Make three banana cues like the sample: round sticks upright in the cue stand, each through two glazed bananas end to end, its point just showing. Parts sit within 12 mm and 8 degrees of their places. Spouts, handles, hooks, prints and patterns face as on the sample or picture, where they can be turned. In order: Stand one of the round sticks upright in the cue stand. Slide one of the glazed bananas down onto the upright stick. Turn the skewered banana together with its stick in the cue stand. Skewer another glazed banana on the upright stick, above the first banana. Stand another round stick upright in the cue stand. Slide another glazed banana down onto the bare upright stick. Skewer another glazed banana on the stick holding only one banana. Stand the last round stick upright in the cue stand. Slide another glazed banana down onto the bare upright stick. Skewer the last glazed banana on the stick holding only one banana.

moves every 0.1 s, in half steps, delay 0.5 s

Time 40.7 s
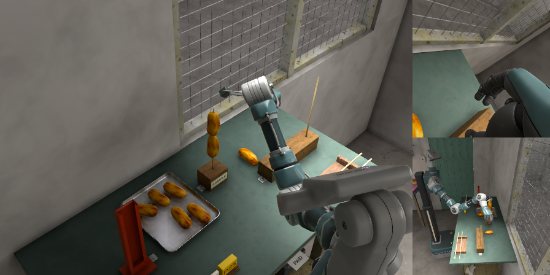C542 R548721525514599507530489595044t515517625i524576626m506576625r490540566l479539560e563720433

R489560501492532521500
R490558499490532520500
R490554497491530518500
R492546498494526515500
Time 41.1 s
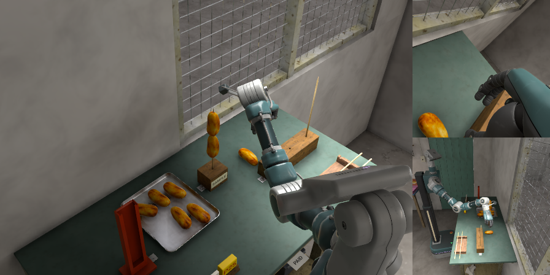C542 R545733526500600497552502586044t515517625i524576626m506576625r490540566l479539560e557718433

R495536496495522511500
R497524495495516509500
R500512494498508506500
hold
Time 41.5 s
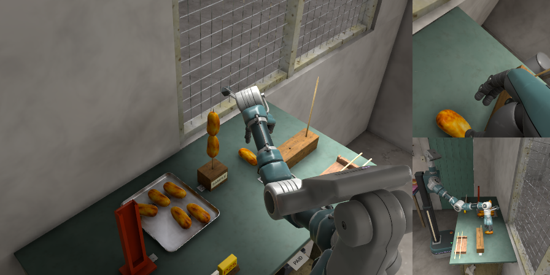C542 R542745527485599493568516571044t515517625i524576626m506576625r490540566l479539560e553716433

hold
hold
hold
R499504496502502501500
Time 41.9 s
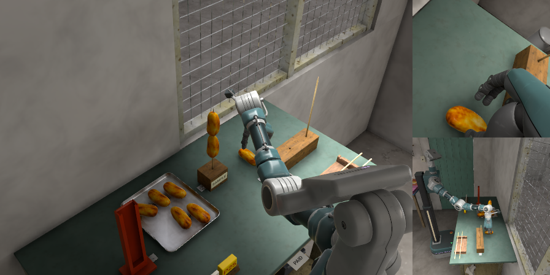C542 R540752527476597491576524560044t515517625i524576626m506576625r490540566l479539560e551714434

R497512495503502503500
R496522493505502504500
R496528491505502505500
R494532490505502504500
R494530490t500505500i500497500m500497500
